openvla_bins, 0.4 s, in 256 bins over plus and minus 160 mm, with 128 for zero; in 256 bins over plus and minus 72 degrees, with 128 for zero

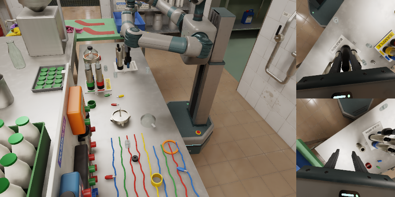R -148 -632 1748, -4 77 64, -46 55 -69, 52. L -161 -389 1579, -4 77 63, -47 54 -69, 29. Base. Camera 888, 4 -77 -64

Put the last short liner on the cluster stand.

128 128 128 128 128 128 103 127 138 137 128 128 128 45 128 128 128
